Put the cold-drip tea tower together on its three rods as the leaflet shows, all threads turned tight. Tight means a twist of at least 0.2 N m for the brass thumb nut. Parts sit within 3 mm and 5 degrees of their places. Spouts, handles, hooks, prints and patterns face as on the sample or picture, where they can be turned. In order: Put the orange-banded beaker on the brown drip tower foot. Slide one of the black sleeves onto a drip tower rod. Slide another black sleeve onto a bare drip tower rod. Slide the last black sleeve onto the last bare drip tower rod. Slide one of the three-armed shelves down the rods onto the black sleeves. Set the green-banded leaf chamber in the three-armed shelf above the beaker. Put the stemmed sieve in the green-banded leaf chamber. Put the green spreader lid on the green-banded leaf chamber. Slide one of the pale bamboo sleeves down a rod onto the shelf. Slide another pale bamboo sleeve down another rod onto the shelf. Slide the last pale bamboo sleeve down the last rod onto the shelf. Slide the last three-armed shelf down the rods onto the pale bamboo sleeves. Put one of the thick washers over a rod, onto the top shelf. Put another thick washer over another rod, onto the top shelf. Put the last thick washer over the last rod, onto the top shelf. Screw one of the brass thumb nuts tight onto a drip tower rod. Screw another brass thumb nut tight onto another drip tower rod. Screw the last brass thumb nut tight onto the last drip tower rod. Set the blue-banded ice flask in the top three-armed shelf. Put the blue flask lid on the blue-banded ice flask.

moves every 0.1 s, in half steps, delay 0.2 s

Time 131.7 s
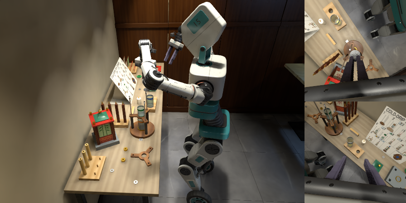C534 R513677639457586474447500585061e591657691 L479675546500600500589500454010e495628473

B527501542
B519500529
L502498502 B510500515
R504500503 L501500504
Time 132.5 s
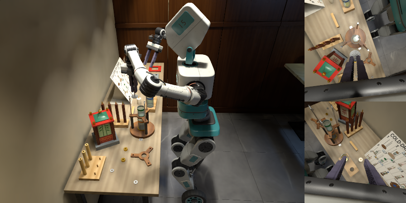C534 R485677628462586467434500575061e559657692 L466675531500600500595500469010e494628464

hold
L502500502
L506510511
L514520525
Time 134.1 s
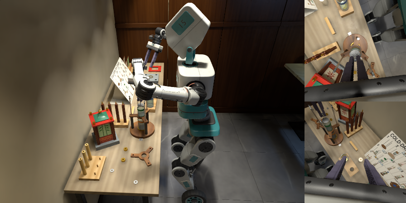C534 R484677628462586467434500575061e559657692 L473701543500600500595500468010e487636469

hold
hold
L500508498
L502516498
L502518498
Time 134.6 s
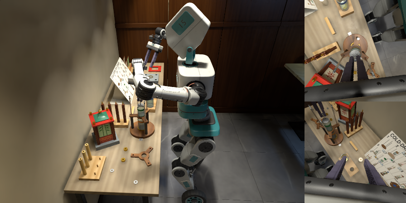C534 R484677628462586467434500575061e559657692 L473701543500600500595500468010e487636469

L500514500
L500514500
L500512500
L500508500
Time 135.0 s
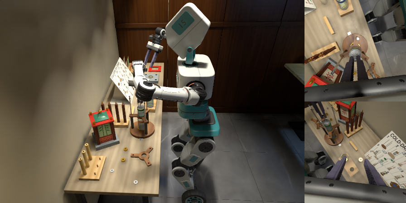C534 R484677628462586467434500575061e559657692 L473705543500600500595500469010e487638469

hold
hold
hold
L500492500
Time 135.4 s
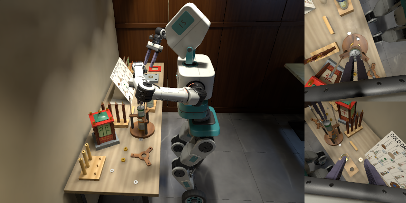C534 R484677628462586467434500575061e559657692 L473707543500600500595500468010e486638469

L500486500
L497490495
L495498491
L497504493
L500508498
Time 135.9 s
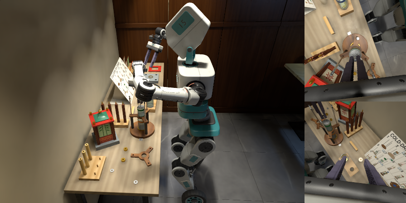C534 R484677628462586467434500575061e559657692 L473705542500600500595500468010e487638468

L500508500
L500510500
hold
hold
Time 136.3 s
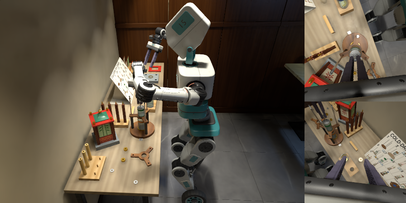C534 R484677628462586467434500575061e559657692 L472705542500600500595500468010e487638468

L500502500
L500496500
L496494497
L492496497
L492504497
L496508497
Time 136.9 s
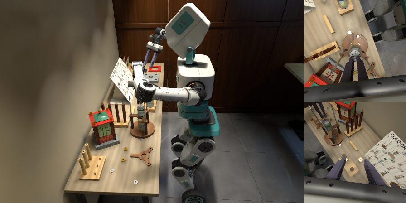C534 R484677628462586467434500575061e559657692 L472705541500600500595500469010e487638467

L500508500
L502508500
hold
L500510500
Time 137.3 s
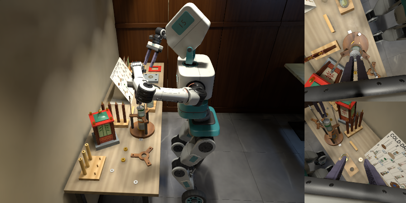C534 R484677628462586467434500575061e559657692 L471705541499600500595500469010e487639467

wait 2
L500502500
L500498500
hold
L502498500
